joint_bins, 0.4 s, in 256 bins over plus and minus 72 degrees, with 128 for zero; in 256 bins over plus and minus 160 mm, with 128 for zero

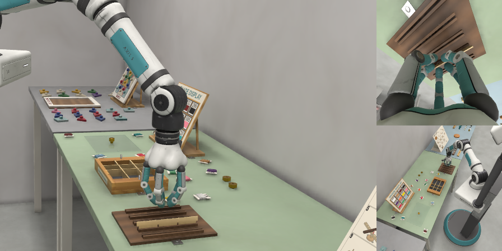R joints 29 66 70 1 44 41, 628 -306 933, 0 1 -100, 33 -94 -1, 23, tips 0 -19 147, 18 -6 147, 12 16 147, -12 16 147, -18 -6 146. Torso joints 878. Base. Camera 628 -1532 1394, 4 98 -21, 100 -3 6

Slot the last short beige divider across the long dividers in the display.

130 134 118 128 132 126 36 128 128 128 128 128 128 128 128 128 128 128 128 128 128 128 128 128 128 128
